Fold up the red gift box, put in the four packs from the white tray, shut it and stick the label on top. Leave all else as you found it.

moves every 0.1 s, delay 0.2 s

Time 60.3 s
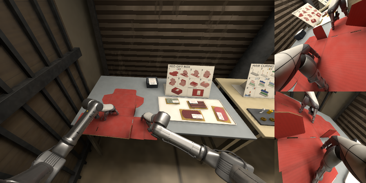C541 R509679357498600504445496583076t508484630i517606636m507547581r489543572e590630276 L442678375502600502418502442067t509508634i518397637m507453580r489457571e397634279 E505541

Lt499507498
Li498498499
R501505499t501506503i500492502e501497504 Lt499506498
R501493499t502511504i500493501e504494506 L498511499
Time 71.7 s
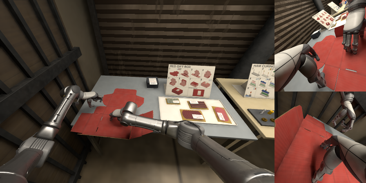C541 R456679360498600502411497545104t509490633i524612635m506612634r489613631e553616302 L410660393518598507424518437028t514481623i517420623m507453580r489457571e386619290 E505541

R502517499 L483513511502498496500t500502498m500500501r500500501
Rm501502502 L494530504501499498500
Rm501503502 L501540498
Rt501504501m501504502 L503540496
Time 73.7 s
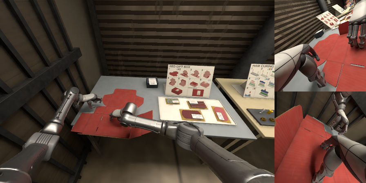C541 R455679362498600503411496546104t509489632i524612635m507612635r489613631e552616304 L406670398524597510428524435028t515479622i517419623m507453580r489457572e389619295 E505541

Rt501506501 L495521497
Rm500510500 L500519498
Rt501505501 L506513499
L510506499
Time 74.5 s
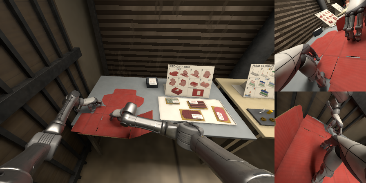C541 R455679362497600503411496545104t509489632i524612635m507612636r489613631e552616304 L408679397524597509428524435028t515479622i517419623m507453580r489457572e392621295 E505541

L506485503
L510482503
L516480503
L521480503
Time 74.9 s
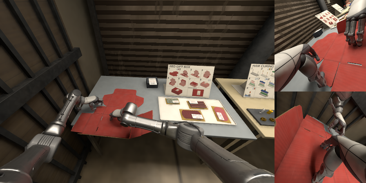C541 R455679362497600503411496546104t509489632i524612635m507612636r489613631e552616304 L412673397524597510428524435028t515479622i517419623m507453580r489457571e391622294 E505541

L528481501
R501518499 L534484499
L538492498
Rm498510499 L539500498
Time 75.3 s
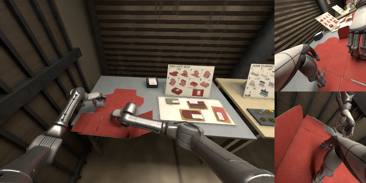C541 R455679362497600503411496546104t509489632i524612635m507612636r489613631e552616304 L423664397523597509428524435028t515479622i517419623m507453580r489457572e393624292 E505541

L537510496
L534517495
L526523494
Rm499506500 L518523494
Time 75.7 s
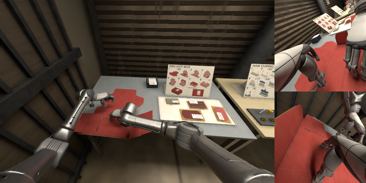C541 R455679362498600503411497545104t509489632i524612635m506616635r489613631e551616304 L439667395524597509428524435028t515479622i517419623m507453580r489457572e400629291 E505541

Rm499505500 L509515496
Rm499505501
Rm499504501 L499501501
Rm499503501
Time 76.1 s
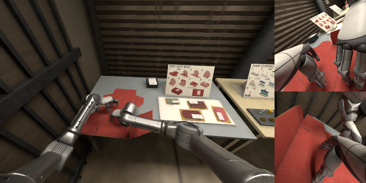C541 R455679362498600503411497545104t509489632i524612635m506616635r489613631e551616304 L444673393524597509428524435028t515479622i517419623m507453580r489457572e403631289 E505541

hold
Rm500503501
Rm500502501 L499501501
L498503502
Rm500501502
Rm500500502
hold
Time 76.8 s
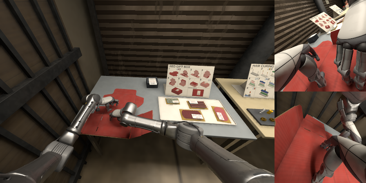C541 R455679362498600503411497546104t509488632i524612635m506615635r489613631e551616304 L444674394524597509428524435028t515479622i517419623m507453580r489457572e403631289 E505541

Rm500500502
Rm500499502
hold
Rm500498502
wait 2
Rm500497502
hold
Rm500496502
hold
R503517498m500496502
Rm500495502
L496495501e501500501
L485477504
Rm500494503 L474463506500499500500
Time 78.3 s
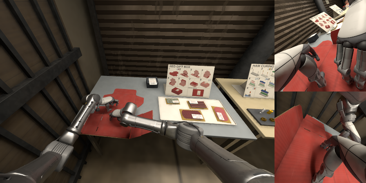C541 R455679362498600503411497546104t509488632i524612635m506615635r489613631e551616303 L444674394524597509428524435028t515479622i517419623m507453580r489457572e403631289 E505541

L465463507
Rm500493503 L460474506
L454488507
L449500507
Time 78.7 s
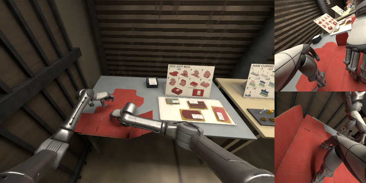C541 R455679362498600503411496546104t509488632i524612635m506615635r489613631e552616303 L432660396523597510428524435028t515479622i517419623m507453580r489457572e395626291 E505541

Rm500492502 L447507506
L451513504
L462521502
Rm500492503 L476529500
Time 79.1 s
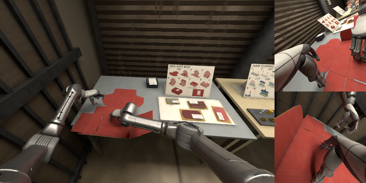C541 R455679362498600503411496546104t508488632i524612635m506614635r489613631e552616303 L411660399524597510428524435028t515479622i517419623m507453580r489457572e388619294 E505541

Rm501491503 L490536497
L499537496
L503528496
L505518497
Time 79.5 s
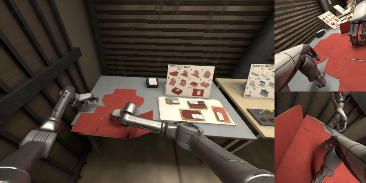C541 R455679362498600503411496546104t508487632i524612635m506614635r489613631e552616303 L402673398524597510428525435028t515479622i517419623m507453580r489457572e389618296 E505541

Rm500490503 L508510498
L510505499
L510501499
L509498499
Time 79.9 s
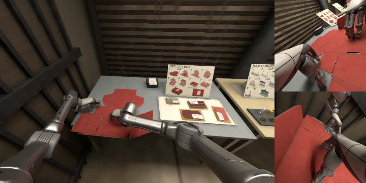C541 R455679362498600503411496546104t508487632i524612635m506614635r489613631e552616303 L404680397524597510428524435028t515479622i517419623m507453580r489457572e392620295 E505541

Rm501489503 L507495500
L505491501
L505487502t501494500
L506484503t501493500
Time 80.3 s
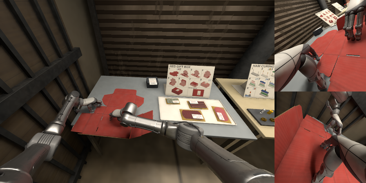C541 R455679362497600503411496546104t508487632i524612635m506614635r489613631e552616303 L407679397523597510428524435033t514485622i517419623m507453580r489457572e392621294 E505541

L508482504t502491500
Rm501489503 L506484504
L494492503t500499500
Rm501488503 L485502501t500502500
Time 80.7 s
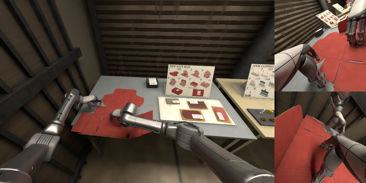C541 R455679362497600503411496546104t508487632i524612635m506614635r489613631e552616303 L409672398524597510428524435026t515478622i517419623m507453580r489457572e390620294 E505541

L484512499t500503500
L489519498
Rm500487503 L497520497
L503517497
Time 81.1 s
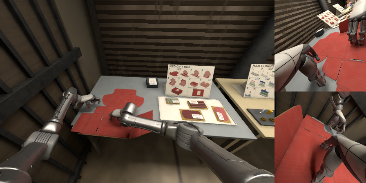C541 R455679362497600503411496546104t508487632i524612635m507614635r489613631e552616303 L403674398524597510428524435027t515479622i517419623m507453580r489457572e390619296 E505541

L508511498
L511505499
L512501499
L512498499
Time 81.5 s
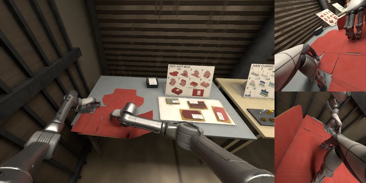C541 R455679362497600503411496546104t508487632i524612635m506614635r489613631e552616303 L405680397524597510428524435028t515480622i517419623m507453580r489457572e392620295 E505541

Rm501487503 L511494499
L511489500t501493499
Rm501487503 L513484502t502489499
L518481502t503486498
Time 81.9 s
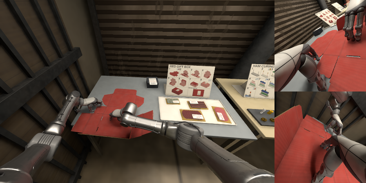C541 R455679362497600503411496546104t508487631i524612635m506613635r489613631e553617303 L408678396523597510428524435037t513488623i517419623m507453580r489457572e392621294 E505541

L525479502t503483498
L531480502t504479498
Rm502491503 L539483500t504478497
Rm503495503 L544489498t504478497
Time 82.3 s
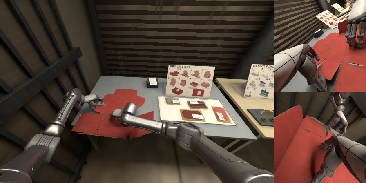C541 R456679362497600504411495546104t508487632i524612635m505608635r489613631e553617303 L413669398522597510427523436038t513490622i517419623m507453580r489457572e392622293 E505541

Rm504498502 L548499497t504478498
Rm504501502 L548511497t503481501
Rm505502502 L540515498t500502502
Rm505504502 L532518494t498511503e521515493
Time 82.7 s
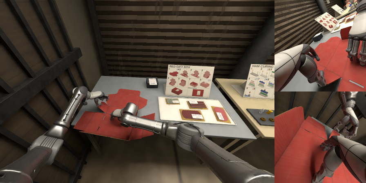C541 R455678363497600504412495547104t509488632i524612635m504604636r488613631e552617303 L430665397523597509427523435017t517469619i517419623m507453580r489457572e397626292 E505541

Rm505506502 L524522493t498512502
Rm505507502 L517521494
Rm506508502 L508512497
Rm506510502
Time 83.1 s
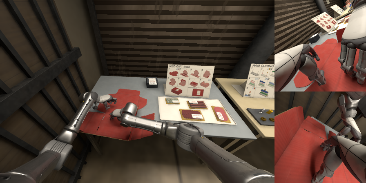C541 R455678362497600504412496547104t509489632i524612635m505605635r488613631e552617303 L442672394523597510428524435026t515478622i517419623m507453580r489457572e404631289 E505541

Rm505509501 Lt500501500
Rm504508501 L499501501
Rm503508500
Rm502507500
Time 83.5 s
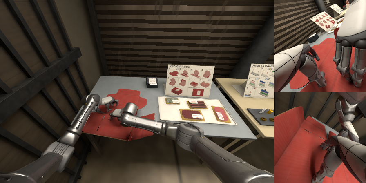C541 R455678362497600504412496547104t509489632i524612635m509611636r488613631e552617303 L443674394524597510428524435028t515479622i517419623m507453580r489457572e404632288 E505541

Rm501506500
Rm500504501
hold
Rm499503501
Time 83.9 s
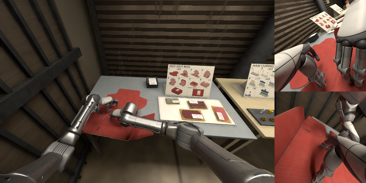C541 R455679362498600503411497546104t509489632i524612635m509615635r488613631e552616303 L443674394524597510428524435028t515480622i517419623m507453580r489457572e404632288 E505541

Rm499502501
hold
Rm499501501
Rm499501502
Rm498501502
Rm498500502
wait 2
Rm498499501
hold
Rm498499502
Rm498498502
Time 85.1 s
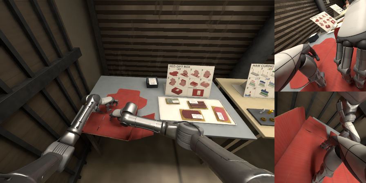C541 R455679362498600503411497545104t509488632i524612635m507615635r488613631e552616304 L443674394524597510428524435028t515480622i517419623m507453580r489457572e404632288 E505541

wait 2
Rm498497502
L499500501
L487488505500503500500
L472473512500506500500
Rm498496503 L459472514500506500500
L451482513499504500500
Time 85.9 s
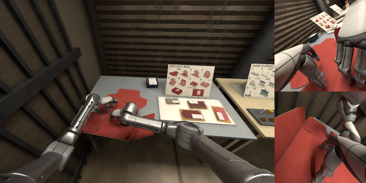C541 R455679362498600503410497544104t509488632i524612635m507614635r488613631e551616304 L440671395524597509426524437028t515480622i517419623m507453580r489457572e400628292 E505541

Rm498496503 L448492511
L448498510
Rm498496502 L460510506500500500500
Rm498495502 L475521502
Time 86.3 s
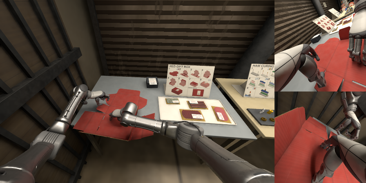C541 R455679362497600503411496544104t509488632i524612635m507614635r488613631e552616304 L420664400524597508423524441028t515480622i517419623m507453580r489457572e392618299 E505541

L490525499
L500523497
L509517496
L514511496
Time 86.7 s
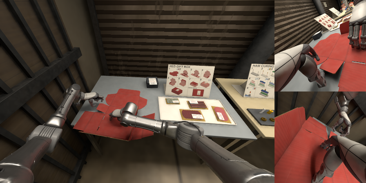C541 R455679362497600503411496544104t508487632i524612635m507614635r488613631e552616303 L411672401525597508423524441028t515480622i517419623m507453580r489457572e393616301 E505541

L516501497
L515491499
Rm498495502 L517484500
L520482501
